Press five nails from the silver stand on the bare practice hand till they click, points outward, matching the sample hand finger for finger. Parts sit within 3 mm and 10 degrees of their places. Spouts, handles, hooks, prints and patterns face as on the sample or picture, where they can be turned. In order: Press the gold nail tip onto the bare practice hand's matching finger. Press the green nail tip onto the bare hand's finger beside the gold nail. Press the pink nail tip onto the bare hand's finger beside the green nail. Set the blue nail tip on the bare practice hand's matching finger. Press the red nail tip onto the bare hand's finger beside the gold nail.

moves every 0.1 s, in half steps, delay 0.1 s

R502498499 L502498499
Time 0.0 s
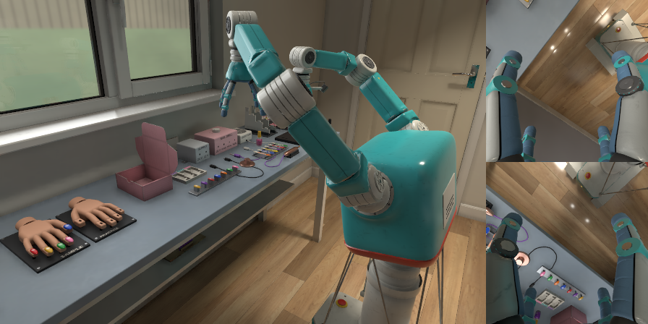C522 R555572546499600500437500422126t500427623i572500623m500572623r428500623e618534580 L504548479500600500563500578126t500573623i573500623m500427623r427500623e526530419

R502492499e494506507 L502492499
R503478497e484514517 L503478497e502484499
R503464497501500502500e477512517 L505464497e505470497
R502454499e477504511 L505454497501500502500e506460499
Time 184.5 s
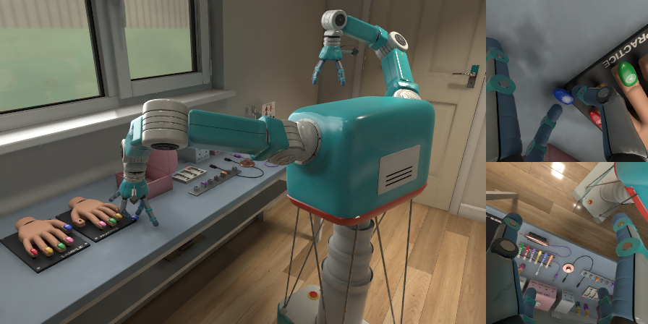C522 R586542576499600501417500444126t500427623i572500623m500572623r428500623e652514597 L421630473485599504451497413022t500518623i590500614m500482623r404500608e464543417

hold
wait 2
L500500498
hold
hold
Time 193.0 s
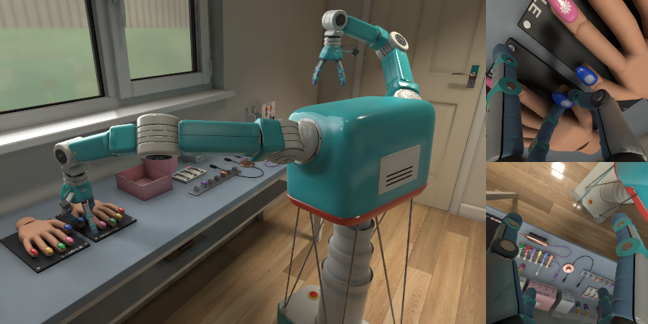C522 R587542576499600501417500444126t500427623i572500623m500572623r428500623e652514597 L386625460487599509437498422010t500511623i582500619m500487623r425500622e457553427

L500516498t500479486m500532476
L500516500m500533475
L500516500m500532476
hold
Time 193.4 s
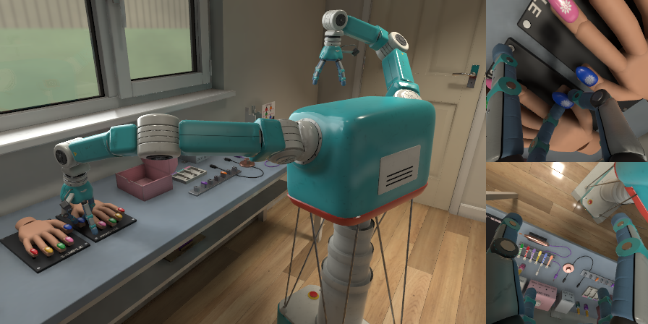C522 R587542576499600501417500444126t500427623i572500623m500572623r428500623e652514597 L386625460486599509437498422010t500511623i582500619m500487623r425500622e457553427

hold
L500518498t500477485m500534474
L500520498t500477484m500534473
hold
L500522500t500477483
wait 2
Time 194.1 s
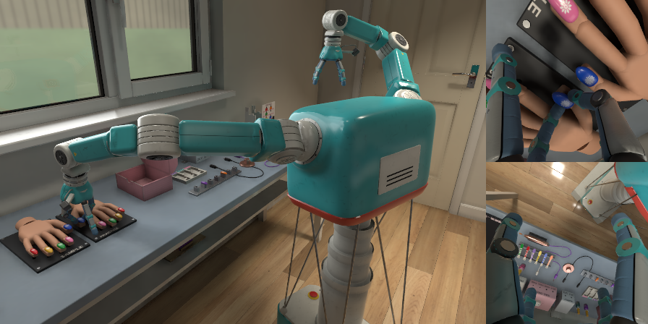C522 R587542576499600501417500444126t500427623i572500623m500572623r428500623e652514597 L386626460486599509437499422010t500510622i583500619m500487623r425500622e457553427

L500518500t500487493i501500499m500519489
L500514500t500500501i501500500m500501500
L500508500t500502500m500499500
L500504500t500503500i501500499m500498500
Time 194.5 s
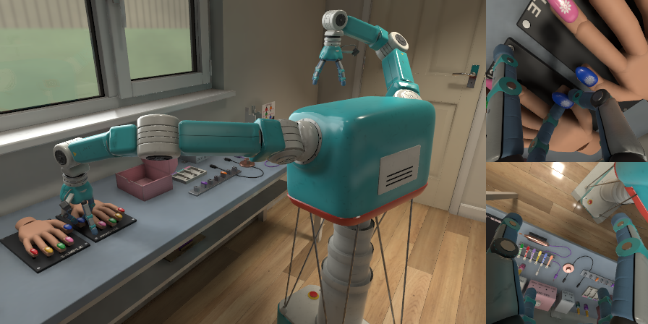C522 R587542576499600501417500444126t500427623i572500623m500572623r428500623e652514597 L386626460487599509437499422012t500512623i582500620m500487623r425500622e457553427

L500500500t500503499m500496500
L502494500t500504499i504500497m500495500r494500497
L502488500t500504500i509500494m500494501r487500493
L500482500i511500492m500494501r487500493
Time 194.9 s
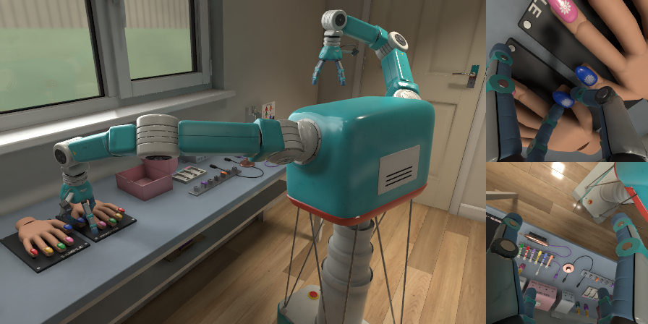C522 R586542576499600501417500444126t500427623i572500623m500572623r428500623e652514597 L386625460487599508437499422018t500516622i584500618m500484622r423500621e457553427

L500484500i509500493m500497501r486500491
Lm500499500r490500493
Lm500501500
Li503500497r496500496
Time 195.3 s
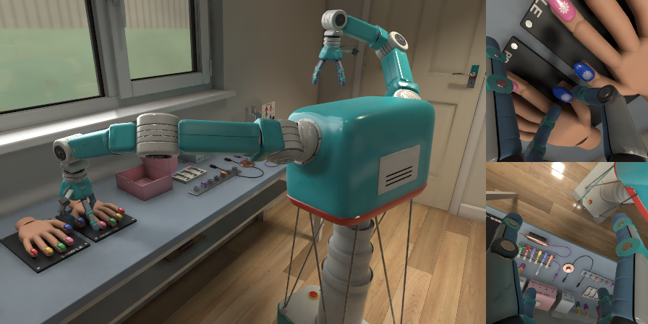C522 R586542576499600501417500444126t500427623i572500623m500572623r428500623e652514597 L386623460487599508437498422024t500518623i592500612m500480623r407500611e457552426

Lt500496500i504500496m500504500r497500498
L500496498m500505500
Lt500496500m500505500
Lt500496500m500506500
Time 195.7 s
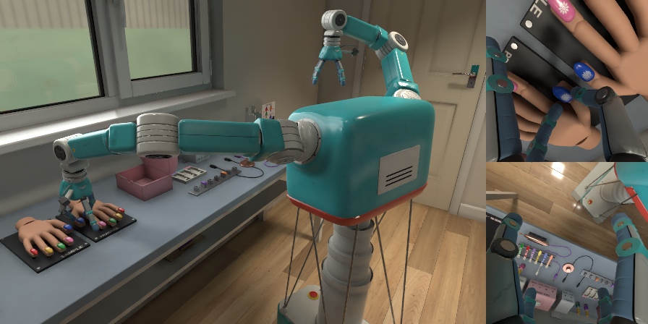C522 R586542576499600501417500444126t500427623i572500623m500572623r428500623e652514597 L386623460487599508437498422018t500515623i592500612m500484623r404500608e457552426

Lt500496500m500506500
Lt500496500m500506499
Lt500496500m500506499
Lt500496500m500506500
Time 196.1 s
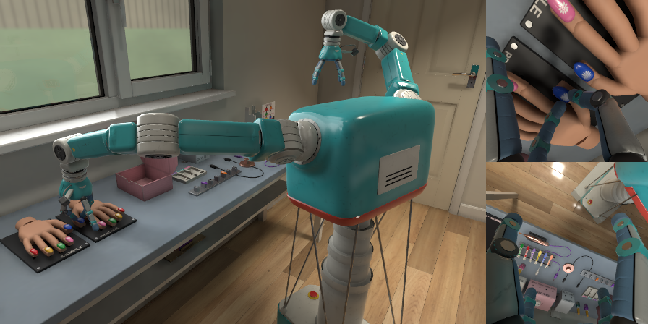C522 R586542576499600501417500444126t500427623i572500623m500572623r428500623e652514597 L386623460487599508437498422007t500510623i592500612m500490623r404500608e457552426

Lt500496500
Lt500495500m500499500
Lt500495500
L500498498t500496497i504500497m500511494r501500501
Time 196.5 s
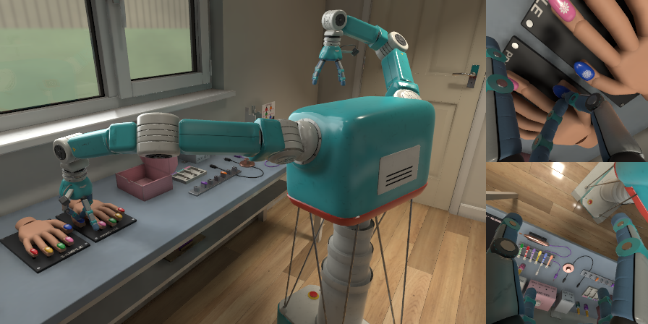C522 R586542576499600501417500444126t500427623i572500623m500572623r428500623e652514597 L386622460487599508437498422000t500505623i592500612m500492624r404500608e457552426

Lt500497497i502500498r502500502
Li501500499r503500502
Lt500499499i499500501m500506498r504500503
Li496500503m500505498r503500503
L500500498r505500504
